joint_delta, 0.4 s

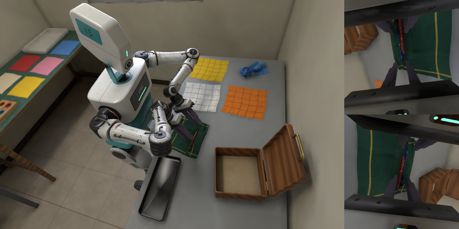R joints 95 10 -112 130 52 -95 42, 383 -48 48, 59 -8 -80, 80 -11 59, 30. L joints 77 33 -97 136 35 -89 6, 409 64 49, 58 -13 -81, -80 11 -59, 30. Torso joints 315. Base. Camera 621 -632 1052, -29 56 -77, 94 29 -15

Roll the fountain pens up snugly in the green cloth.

R501558567507623552430500 L532505550487693497467500 B500500500
